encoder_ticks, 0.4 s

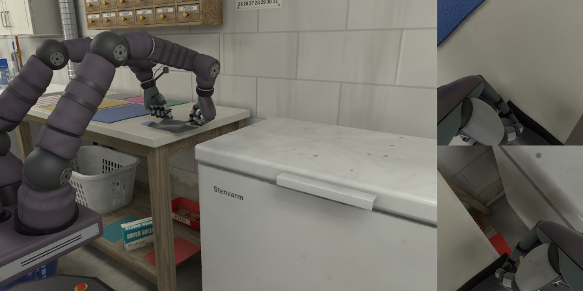R joints -23 31 -25 76 9 66 72, 652 -162 867, -5 78 -63, 33 -58 -74, 0, tips 21 34 140, 15 44 141, 7 37 65, -9 37 57, -23 35 52. L joints -51 48 -49 70 29 68 78, 651 -33 868, -6 -77 -63, -34 -58 74, 0, tips 18 -35 140, 15 -48 142, 7 -37 65, -9 -37 58, -23 -36 52. Torso joints 290. Camera -314 -1067 1181, 74 60 -30, 62 -78 -2
1782,2400,1763,2916,2149,2800,2864,0,21,34,140,15,44,141,7,37,65,-9,37,57,-23,35,52,1465,2591,1496,2849,2384,2816,2934,0,18,-35,140,15,-48,142,7,-37,65,-9,-37,58,-23,-36,52,290

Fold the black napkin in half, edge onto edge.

1781,2398,1763,2912,2147,2806,2865,9,15,23,140,14,61,140,7,36,75,-9,33,67,-23,31,61,1466,2589,1496,2844,2382,2821,2935,8,15,-23,140,15,-61,141,6,-35,79,-9,-34,68,-22,-32,60,290
